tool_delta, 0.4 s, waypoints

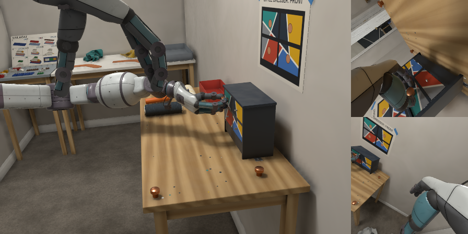R -110 122 458, 0 100 0, 99 0 10, 119, tips 21 -14 152, 30 130 154, 6 130 155. L 137 381 1063, 99 1 12, -11 -19 98, 28, tips 21 -34 153, 33 -82 155, 9 -83 155. Base. Camera 536, -3 38 93, 100 7 0

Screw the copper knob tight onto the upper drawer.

R500500500t500500500 L502499501501498439499t500500500i500500500 B500500500
